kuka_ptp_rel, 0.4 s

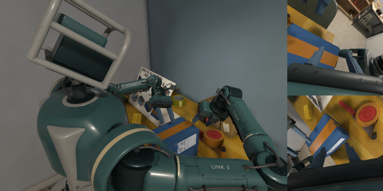R joints 77 36 -72 93 -80 75 2, 491 -58 244, -2 54 -84, 78 -52 -35, 55. L joints 55 42 -54 107 -71 76 -23, 389 51 240, -25 -74 -63, -92 -4 40, 64. Torso joints 394. Base. Camera -82 -497 756, 48 74 -46, 82 -57 -7

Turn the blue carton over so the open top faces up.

R: PTP_REL {A1 -5.25, A2 5.40, A3 2.39, A4 3.28, A5 7.34, A6 -4.72, A7 16.83}
L: PTP_REL {A1 -4.99, A2 5.49, A3 1.51, A4 -4.27, A5 8.67, A6 -1.97, A7 11.98}
L: GRIP(60.3)
